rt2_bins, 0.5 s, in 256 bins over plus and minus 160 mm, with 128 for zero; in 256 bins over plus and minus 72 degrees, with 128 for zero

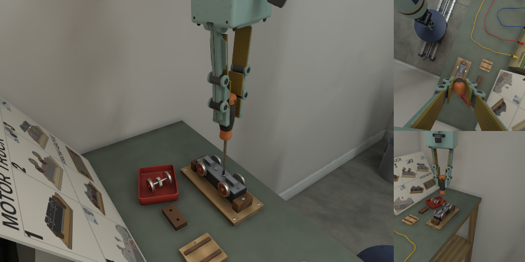R 656 -418 228, -2 2 -100, 97 24 -1, 31. Camera 976 -64 477, -48 -69 -54, -82 57 0

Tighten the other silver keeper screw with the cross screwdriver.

0 128 128 128 128 128 49 255
